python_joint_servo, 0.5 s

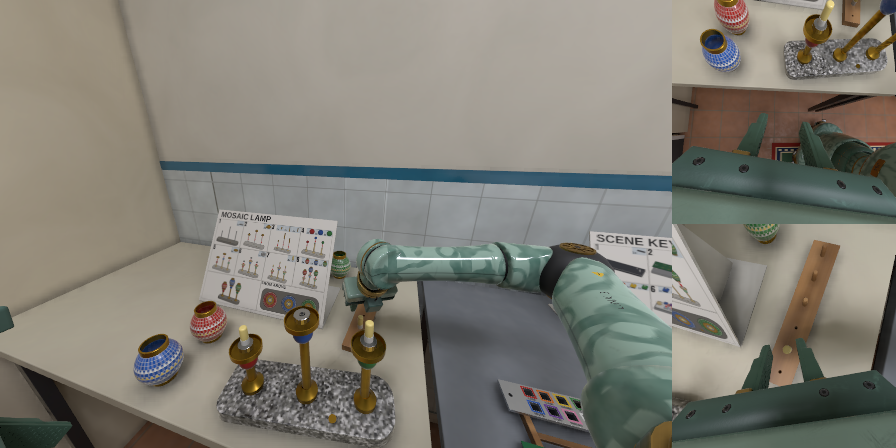R joints 107 72 -96 120 88 -95 -75, 540 -381 92, 45 -22 -87, -42 -91 1, 34. L joints 88 43 -55 123 118 -105 -134, 483 97 180, 23 -45 -86, -89 -46 0, 45. Torso joints 208. Base. Head -36 20. Camera 201 -55 482, 76 -55 -34, -59 -81 0
right.servo_j([1.866, 1.262, -1.668, 2.099, 1.541, -1.651, -1.315])
right.gripper.move(0.034)
left.servo_j([1.530, 0.743, -0.957, 2.144, 2.066, -1.835, -2.336])
left.gripper.move(0.045)
torso.move(0.208)
base.move(0.000, 0.000, 0.000)
head.move(-0.628, 0.350)

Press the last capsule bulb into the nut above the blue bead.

right.servo_j([1.800, 1.255, -1.687, 2.088, 1.447, -1.583, -1.315])
head.move(-0.626, 0.351)
